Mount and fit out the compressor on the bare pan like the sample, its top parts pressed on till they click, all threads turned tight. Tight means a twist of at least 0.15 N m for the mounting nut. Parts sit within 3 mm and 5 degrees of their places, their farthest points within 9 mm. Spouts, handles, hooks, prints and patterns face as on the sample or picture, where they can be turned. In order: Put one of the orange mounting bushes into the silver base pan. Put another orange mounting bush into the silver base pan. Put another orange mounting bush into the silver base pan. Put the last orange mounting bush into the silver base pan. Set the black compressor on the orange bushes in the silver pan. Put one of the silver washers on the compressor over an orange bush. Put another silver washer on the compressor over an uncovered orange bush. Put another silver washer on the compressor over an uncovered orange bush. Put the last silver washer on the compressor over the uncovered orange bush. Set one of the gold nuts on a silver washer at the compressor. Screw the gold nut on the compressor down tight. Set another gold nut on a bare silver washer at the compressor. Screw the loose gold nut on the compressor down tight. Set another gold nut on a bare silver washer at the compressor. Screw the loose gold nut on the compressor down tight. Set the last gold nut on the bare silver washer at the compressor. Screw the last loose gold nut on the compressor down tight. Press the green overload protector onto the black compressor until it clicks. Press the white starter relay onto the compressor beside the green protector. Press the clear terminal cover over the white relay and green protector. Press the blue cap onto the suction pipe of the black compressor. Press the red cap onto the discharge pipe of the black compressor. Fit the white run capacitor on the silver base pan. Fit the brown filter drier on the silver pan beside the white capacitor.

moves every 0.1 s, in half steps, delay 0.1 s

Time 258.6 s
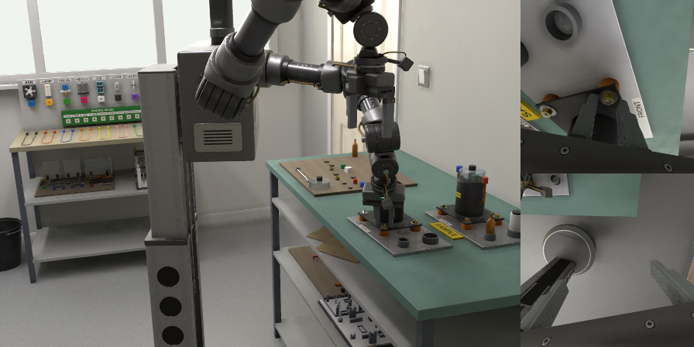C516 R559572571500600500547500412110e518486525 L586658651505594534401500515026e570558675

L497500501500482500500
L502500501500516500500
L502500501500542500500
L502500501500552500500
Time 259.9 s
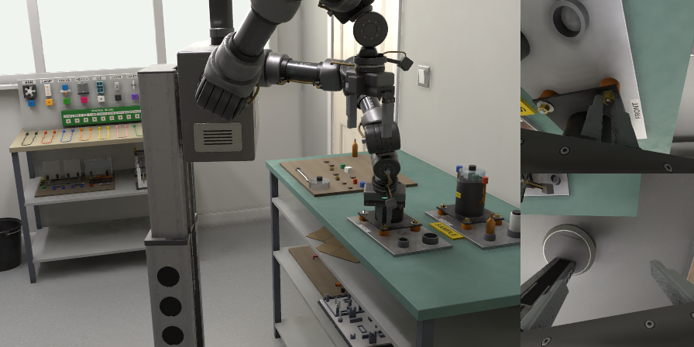C516 R559572571500600500547500412110e518486525 L586658651508594534403500523012e570556675

L501500498500516500500
hold
hold
L500500500500504500514
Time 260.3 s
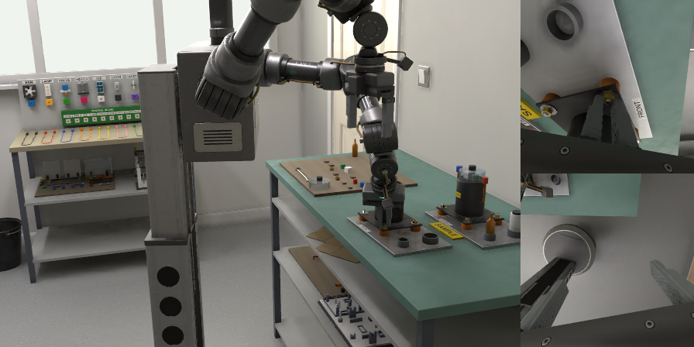C516 R559572571500600500547500412110e518486525 L586658651511594533405500530012e570556675

hold
hold
L500500500
L500496500
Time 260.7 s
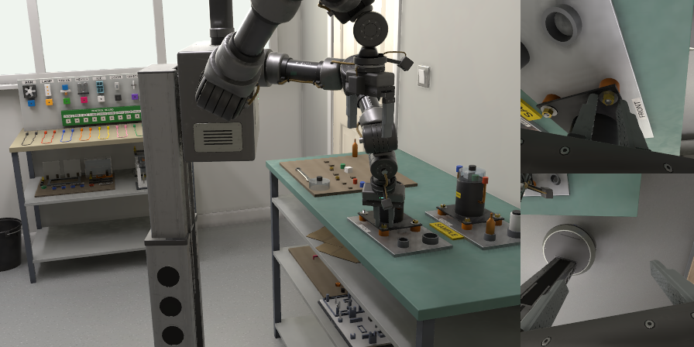C516 R559572571500600500547500412110e518486525 L586658651511594533405500531026e570555675

L500476500
L500450500
L501422503
L500404504e503412514
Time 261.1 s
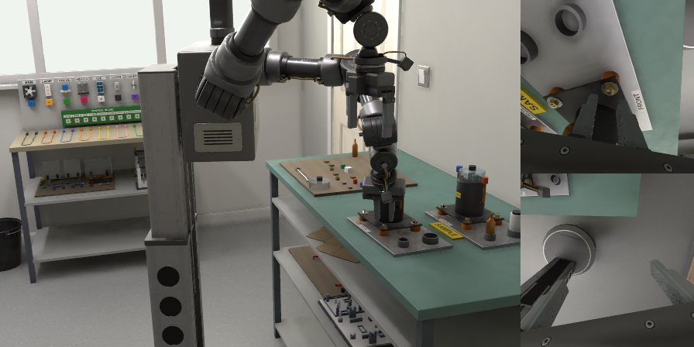C516 R559572571500600500547500412110e518486525 L587649651511594533405500532026e571549677

L501392507e495394511
L503392512e491396516
L511410535e494406534
L519434562499502502500e501422555
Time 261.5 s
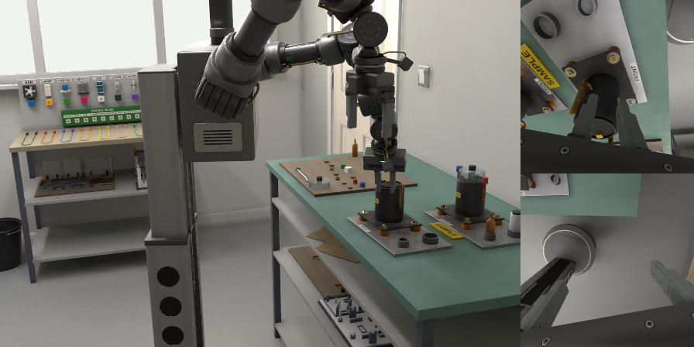C516 R559572571500600500547500412110e518486525 L587628654512594533405501532026e570529680

L529462591500504500500e510446578
L534486604500506500500e516472590
L536498609e516486594
L537502607499504502500e513490592
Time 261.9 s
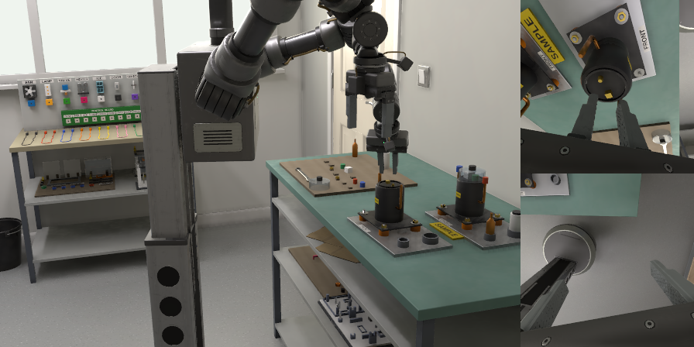C516 R559572571500600500547500412110e518486525 L594624673512594532406501535026e573521697

L534510604500504500500
L533522601500506500500
L530542593
L527558584500504500500e514554569
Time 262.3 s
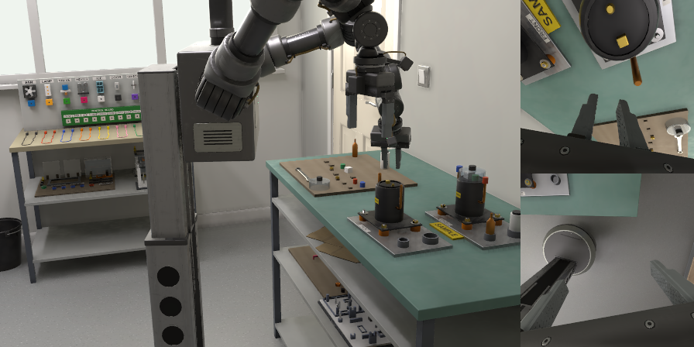C516 R559572571500600500547500412110e518486525 L600628693513594531407500538026e575523714

L522560570e512556559
L518546555e507548549
L509524530501502498500e503530528
L502508510e502514512
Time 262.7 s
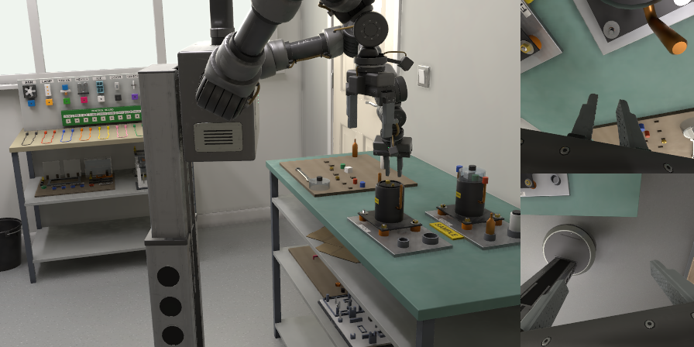C516 R560572571500600500547500412110e518486525 L604637705513594531408500539026e577532724

Le500504504
hold
hold
B500500505
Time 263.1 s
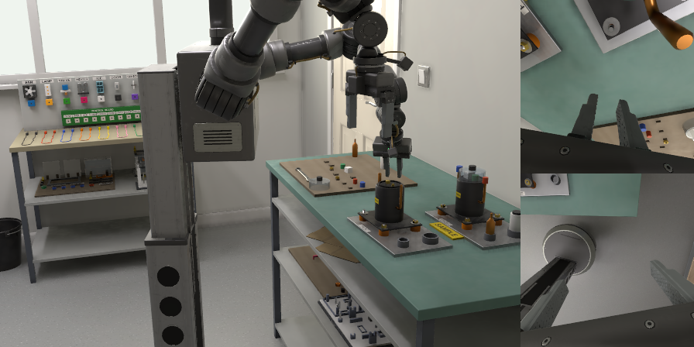C516 R559572571500600500547500412110e518486525 L604637705514594531408501539026e577533725

B500500519
L499500502 B500500538
R500498504 B500500553
R503498508 L499502506 B500500558
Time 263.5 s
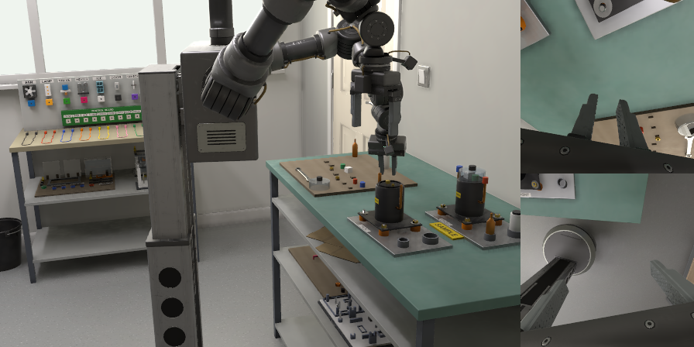C516 R566572579500600500555500416110e530486530 L598637717511594533405500531026e569533735

B500500553
R499500502 B500500539
B500500520
hold
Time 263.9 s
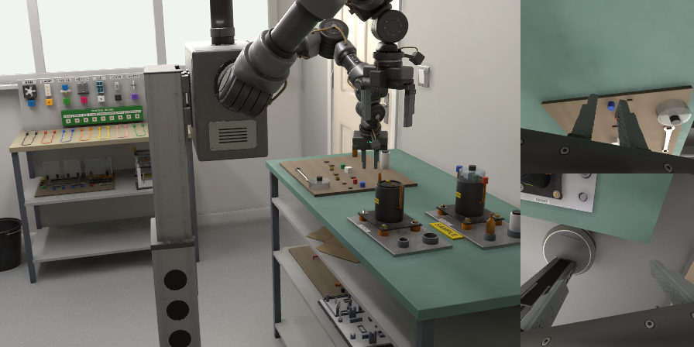C516 R574572594500600500565500424110e544486539 L589638734507594533402501519026e558533747

R498500490 L501496492
hold
hold
hold
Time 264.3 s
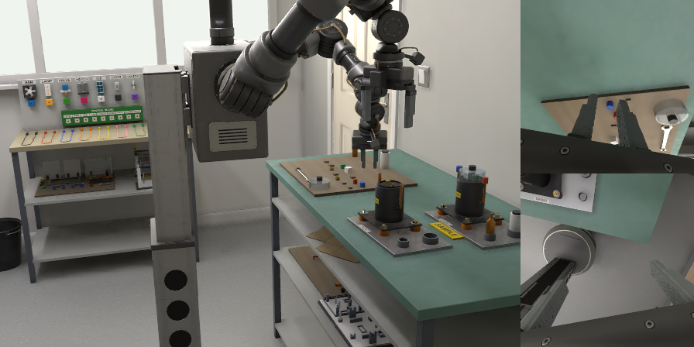C516 R574572592500600500564500423110e543486539 L589637732507594534402500519026e558533746

hold
R500500500
hold
hold
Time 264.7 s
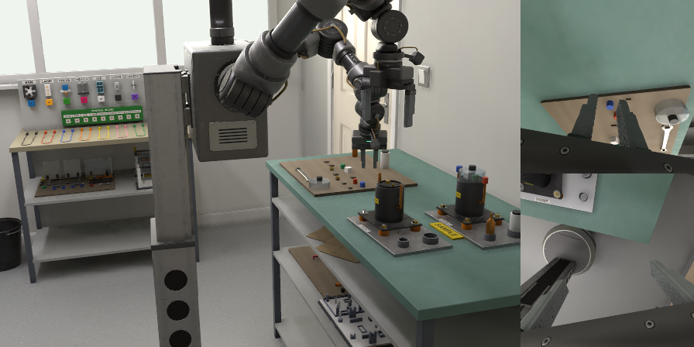C516 R574572592500600500564500423110e543486539 L589637732507594534402501519026e558533746

hold
L492504523
L483510545500502500500
L473518569499504502500e474520571
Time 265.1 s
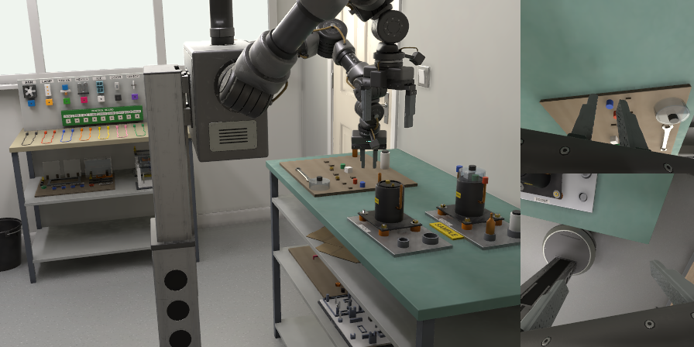C516 R574572592500600500564500423110e543486539 L588638736507594534402501520026e557533750

L469524582499504502500e466528585
L464528593500504500500e460530587
L465530598500504500500e449530593
L463530597500506500500e444532589
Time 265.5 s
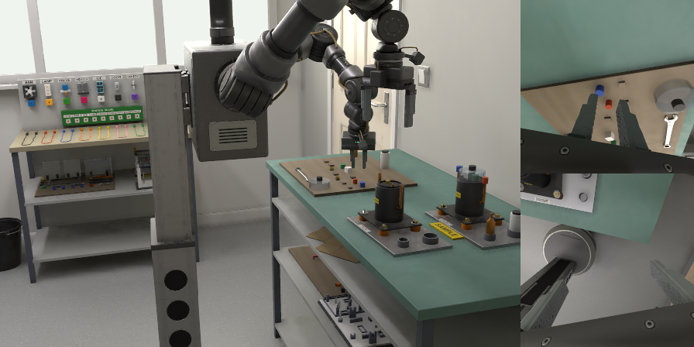C516 R574572592500600500564500423110e543486539 L581643754508594533403500523026e549538767

L464530595500506500500e439540587
L465526596e435534581
L464530595500504500500e427538580
L466528590500504500500e426538571
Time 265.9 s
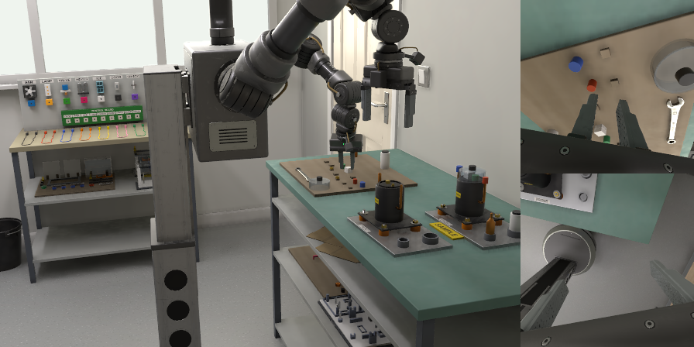C516 R574572592500600500564500423110e543486539 L574649773509594533403500526026e536546784

L469526582500504500500
L480528557e456528538
L490528528501502498500e472534519
L496520509
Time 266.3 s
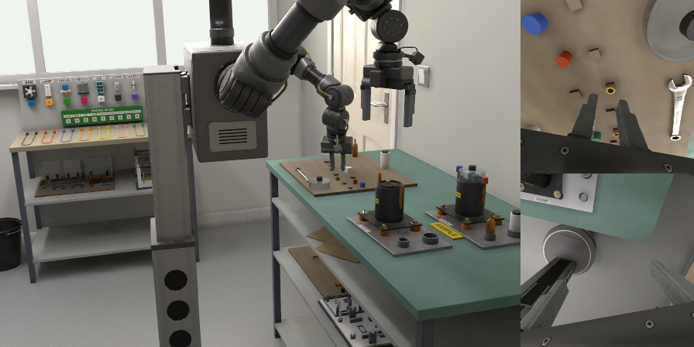C516 R573572592500600500564500423110e543486539 L570655785509594532404500528026e526552793

hold
hold
hold
hold
L500512504
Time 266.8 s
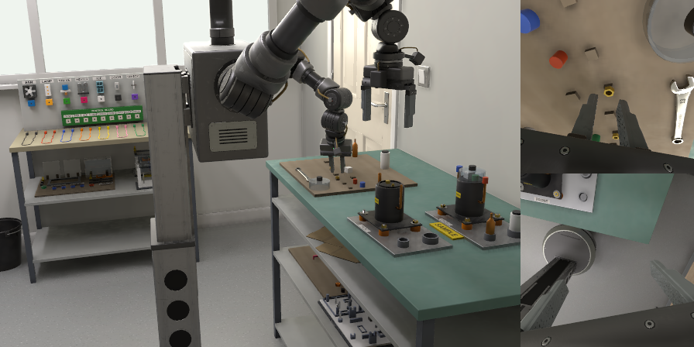C516 R574572592500600500564500423110e543486539 L570656786510594533404500528026e525554793

L501524507
L499528506
L501520503500498500500
L499512502
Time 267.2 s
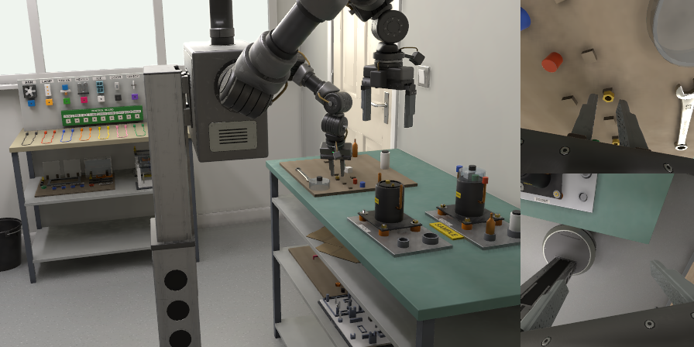C516 R574572592500600500564500423110e543486539 L570661787510594533404500528026e526557793

hold
hold
L501500498500500500483
hold
L500500500
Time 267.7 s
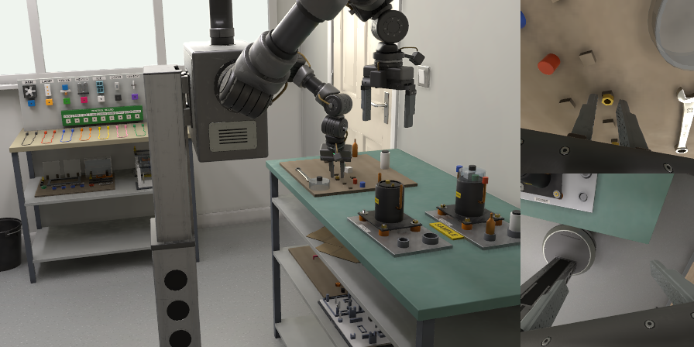C516 R574572592500600500564500423110e543486539 L570661787509594533404500527026e526557793

hold
hold
hold
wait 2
L500476496500502500500
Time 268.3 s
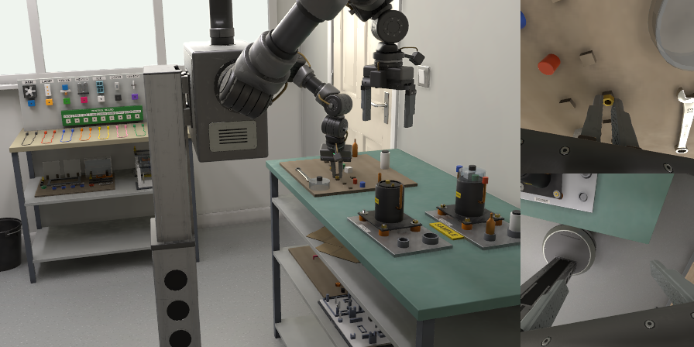C516 R574572592500600500564500423110e543486539 L570661787509594533404500527013e526557793

L499456487500504500500
L502456451500514500500
L502478414500524500500
L504490389500532500500e549494458
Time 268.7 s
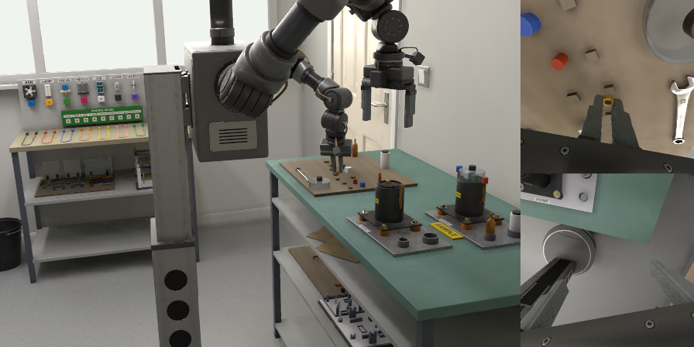C516 R573572592500600500564500423110e543486539 L570655781512594532406500534013e528553791

L506494385502534501500
L507494381500534500500
L503494382499534502500
L502492383499534502500
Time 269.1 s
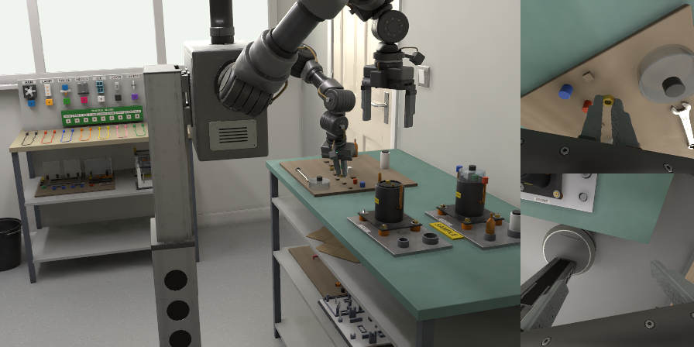C516 R574572592500600500564500423110e543486539 L571653758519594529416500554013e539553781

L502492383500534500500e561500428
L505494382500534500500e562498422
L506494385500534500500e558490410
L505494381499534502500e559480399
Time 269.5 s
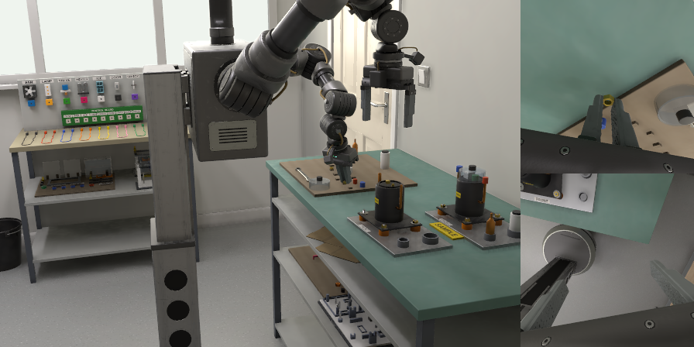C516 R574572592500600500564500423110e543486539 L572652734525594524431500573013e551553765

L503492382500534500500e554484399
L505490382500534500500e544492403
L503494382498534499500e535500408
L504494384498534499500
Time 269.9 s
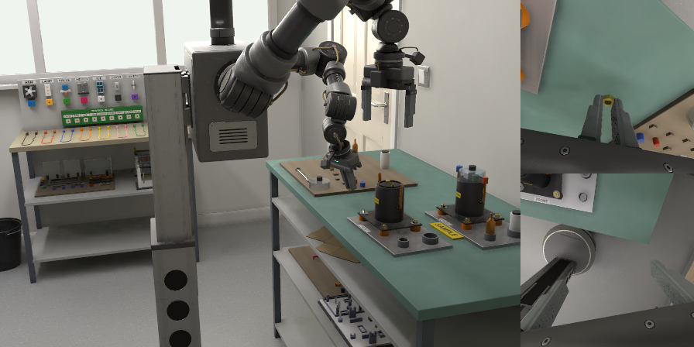C516 R574572592500600500564500423110e543486539 L573650710530594518450499587013e561551745

L504492384498534499500
L504492389500532500500e521480400
L504496399500528500500e515476404
L502508429500520500500
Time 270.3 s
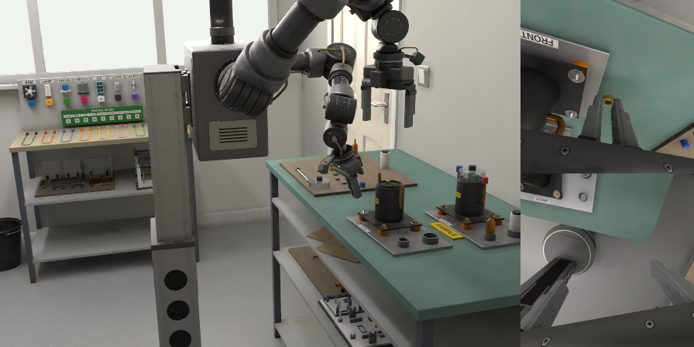C516 R574572592500600500564500423110e543485539 L574649688533594510472500596013e565548726

L499520461499512502500
L502514486
L501508498498502499500
hold
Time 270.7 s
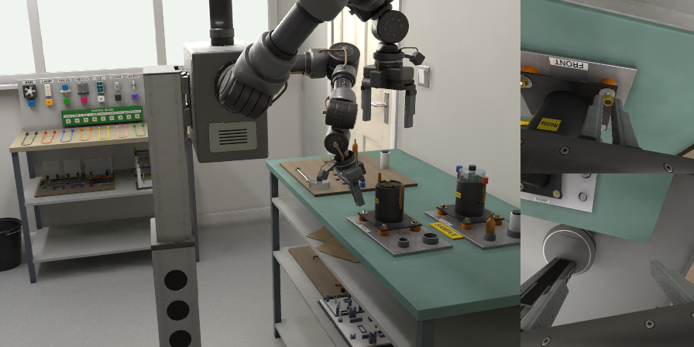C516 R574572592500600500564500423110e543486539 L574652680533594508479500598013e565551722

hold
hold
L502500501
L507502503
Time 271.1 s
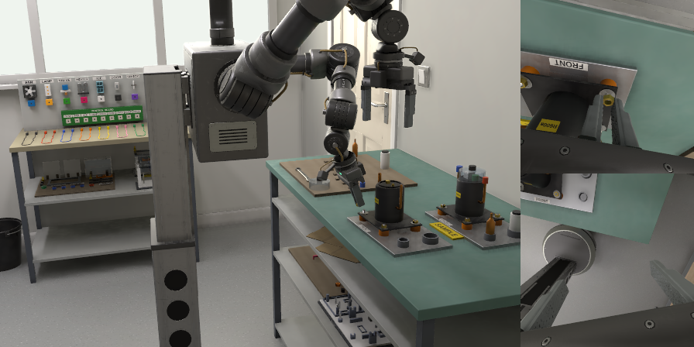C516 R574572592500600500564500423110e543486539 L574652680534594507479500598013e565551722

L511504505
L512504503
L510504502
L510502502
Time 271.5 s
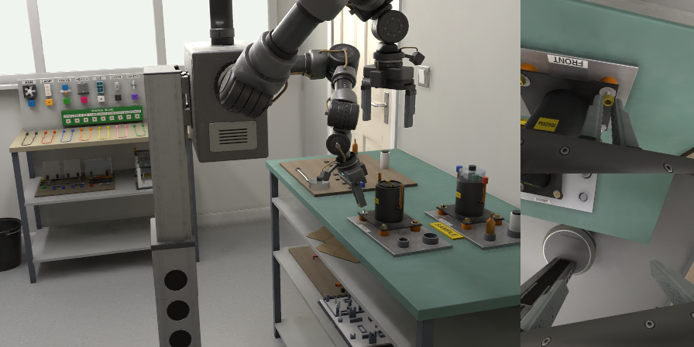C516 R574572592500600500564500423110e543486539 L576653680534594507479500598013e565551723

L510504502
L510506502
L506508502
L504510502
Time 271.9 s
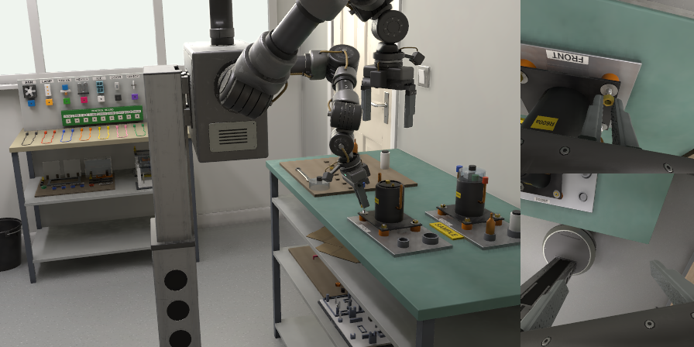C516 R574572592500600500564500423110e543486539 L578654681533594507479500598013e565552724

L502510501
L500512500
L500512500
L500512500
